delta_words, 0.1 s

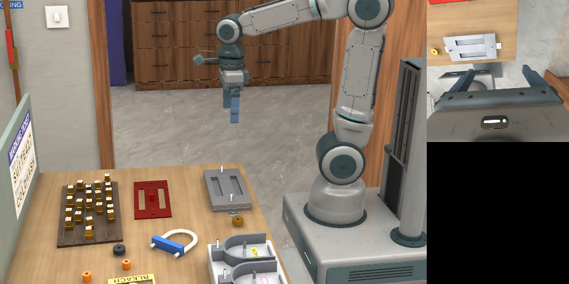R 47 544 1512, 0 100 0, -14 0 99, 110. Base. Camera 737, 0 39 92, 100 0 0

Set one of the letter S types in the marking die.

R left 10 down 1 near 5 close 40 B500500500
